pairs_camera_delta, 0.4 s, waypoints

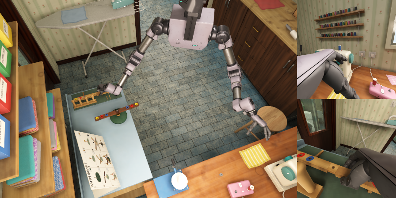R -449 -55 1876, -41 61 68, -33 -79 51, 24, tips 15 27 125, 22 67 125, 5 67 125, -11 40 65, -27 38 59. L 720 243 1356, -10 97 22, -81 -21 56, 96, tips 15 12 123, 26 -105 124, 5 -106 125, -16 -106 122, -40 -102 103. Base. Camera 1573, -1 -54 -84

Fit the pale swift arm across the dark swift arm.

R: position x=+0 y=-8 z=-13 grip=-17 thumb thumb_x=+4 thumb_y=+31 thumb_z=-12 index index_x=-1 index_y=-19 index_z=-6 middle middle_x=+0 middle_y=-15 middle_z=-6 ring ring_x=+0 ring_y=+0 ring_z=-5 little little_x=+0 little_y=+0 little_z=-4 | L: position x=+0 y=+0 z=+0 rotation rx=+0.1 ry=-0.3 rz=+0.0 | base forward=+0 left=+0 turn_left=+0.0
